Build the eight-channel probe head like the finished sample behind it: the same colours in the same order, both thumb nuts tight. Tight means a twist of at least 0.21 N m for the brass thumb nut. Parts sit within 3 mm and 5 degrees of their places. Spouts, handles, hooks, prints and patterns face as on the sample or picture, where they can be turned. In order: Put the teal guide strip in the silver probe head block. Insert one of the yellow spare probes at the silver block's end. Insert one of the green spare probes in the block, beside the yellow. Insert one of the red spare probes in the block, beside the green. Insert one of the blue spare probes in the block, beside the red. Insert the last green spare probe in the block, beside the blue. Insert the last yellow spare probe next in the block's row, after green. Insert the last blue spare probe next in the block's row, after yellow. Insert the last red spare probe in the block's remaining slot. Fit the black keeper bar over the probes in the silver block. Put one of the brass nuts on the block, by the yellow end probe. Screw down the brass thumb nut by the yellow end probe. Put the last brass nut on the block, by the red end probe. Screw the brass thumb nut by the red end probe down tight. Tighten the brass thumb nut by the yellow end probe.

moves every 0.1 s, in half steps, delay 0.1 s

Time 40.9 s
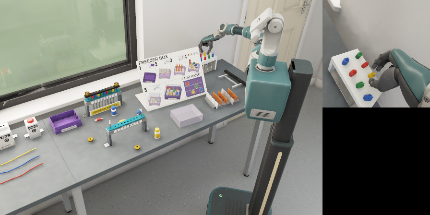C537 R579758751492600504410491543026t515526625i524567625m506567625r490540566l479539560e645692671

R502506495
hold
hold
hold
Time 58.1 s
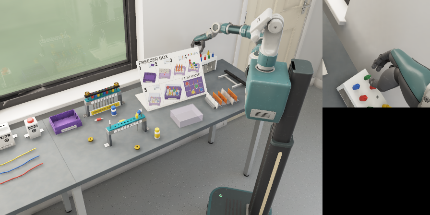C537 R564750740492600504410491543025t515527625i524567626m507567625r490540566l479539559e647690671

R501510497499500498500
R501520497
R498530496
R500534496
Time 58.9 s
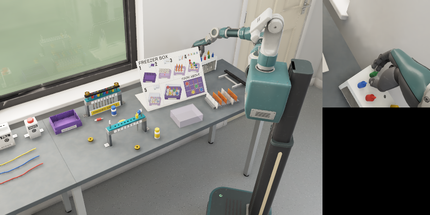C537 R564760741492600503410492543025t515527625i524567626m507567625r490540566l479539559e644690672

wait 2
Rt500505500i500494500m500495500
hold
Rt500505500i500494500m500495500
Rt500505500i499494500m500495500
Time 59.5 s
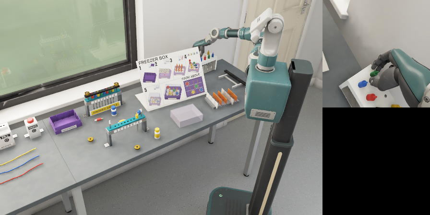C537 R564760741492600503410492543016t515531625i524562626m507563625r490540566l479539559e644690672

Rt500505500i500494500m500495500
Rt500505500i500494500m500495500
Rt500501500i500497500m500495500
Rt500504499i499497499m500498499
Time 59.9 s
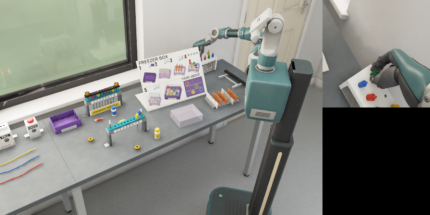C537 R564760741492600503410492543008t515534625i524556626m507558626r490540566l479539559e644690672

Rt501510497i499496498m499497498r500500498l500501499
Rt501516494i498494497m499495497r500500497l500500497
R500490496t501516494i498493497l501500497
R500474496t501515495i498492497m500493497r500500497l501501497
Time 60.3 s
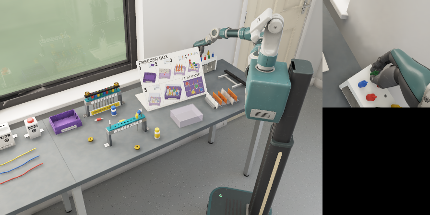C537 R565760741492600503410492543005t515537624i524556626m506557625r490540564l479539557e644690672

R500448496r500500497l501501498
R501424497l500500498
R501408497r500500497l500500498
R500404496
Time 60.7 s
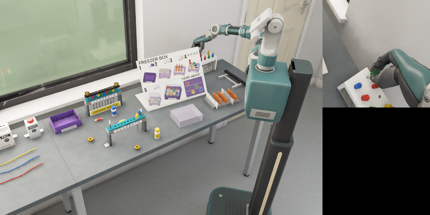C537 R564748741492600503410492543005t515537624i524556625m506557625r490540561l479540555e647689671

R496402493r500501497l500501498
R489396488
R473398478502500499500
R454404463t501514495r500501498l500501499
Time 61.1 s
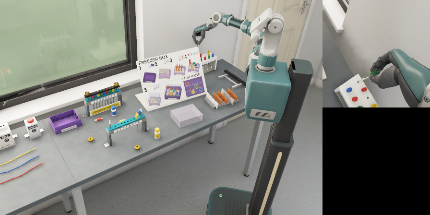C537 R563728739492600503410491543005t515537624i524556625m506557625r490541558l479541552e647688671

R438418451503502501500
R428430440507502505500
R424442436514502509500r499501499l500501499
R421450431517500511500
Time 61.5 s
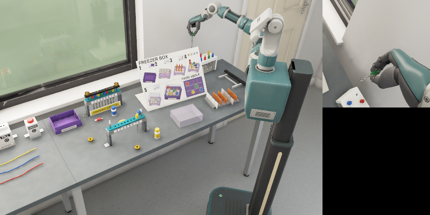C537 R549712730490599507411488544005t515537624i524556625m506557625r490542557l478541551e642688672

R422454428522502516500
R421456426524502519500
R422458423520502521500
R424460422517500520500
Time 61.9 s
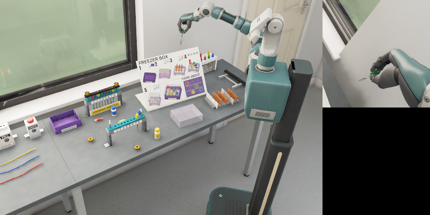C537 R532702716480595522414472542005t515537624i524556625m506557625r490542556l478542551e638688673

R424464422512500519500
R425464422506500515500
R426466419499500512500e437496505
R427468416497500508500
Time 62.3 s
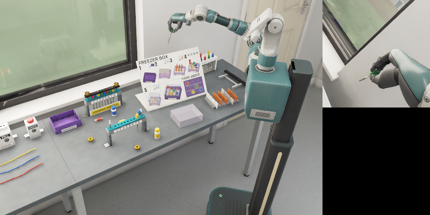C537 R516695701469591529418459540005t515537624i524556625m506557625r490542556l478542551e628688675

R431474414496502505500
R433478411494502505500
R436482407494500505500
R440486405494500505500
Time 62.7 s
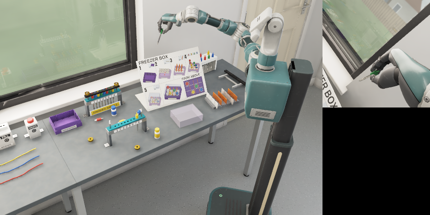C537 R501690683465590526420457543005t515537624i524556625m506557625r490542556l478542551e611688674

R443490403494502505500
R447496399494502505500
R450502395493500504500
R455508395493500504500
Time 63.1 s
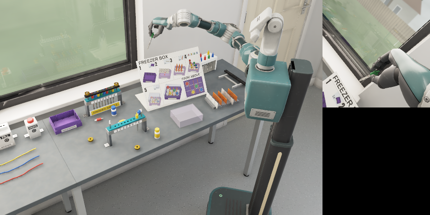C537 R488689663462590522422457545005t515537624i524556625m506557625r490542556l478542551e595689671

R461514394493500504500
R464518392493502504500
R469522392492502502500
R471526391491500500500
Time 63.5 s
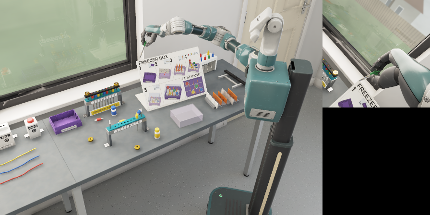C537 R480692641461590517424457548005t515537624i524556625m506557625r490542556l478542551e580691664

R473528392490500494500
R476530393491502487500
R478534392492502480500
R479536394491502473500
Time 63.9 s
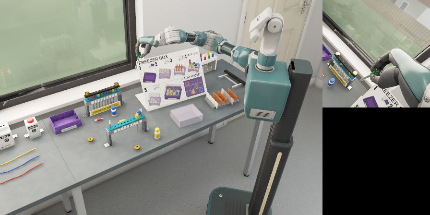C537 R474699619467594512422466552005t515537624i524556625m506557625r490542556l478542551e564693653

R480538393492502471500
R483538394495502473500
R485540393497502477500
R486540395499502480500
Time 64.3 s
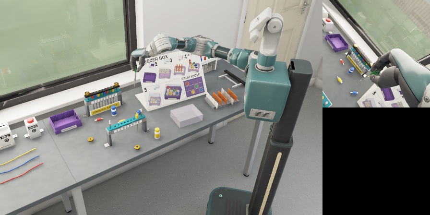C537 R471707597486599507417484554005t515537624i524556625m506557625r490542556l478542551e550693636

R490546397500502487500
R490552404
R495550426
R498544458e493454490
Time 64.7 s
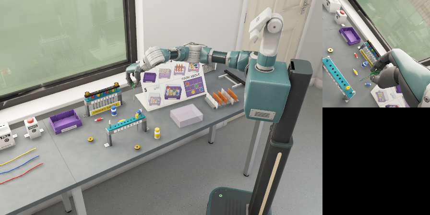C537 R468717576494600507417491555005t515537624i524556625m506557625r490542556l478542551e542697621

R501530484t500513495m499492496r500501500e500446509
hold
R503504496
hold
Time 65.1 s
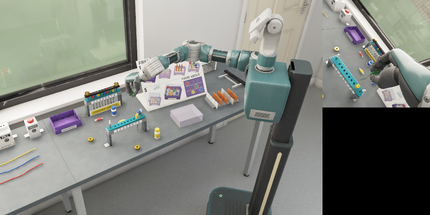C537 R468723573493600507417491555005t515536624i524555625m506557625r490543556l478542551e542690622

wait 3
R502500499
hold
R504500498
hold
hold
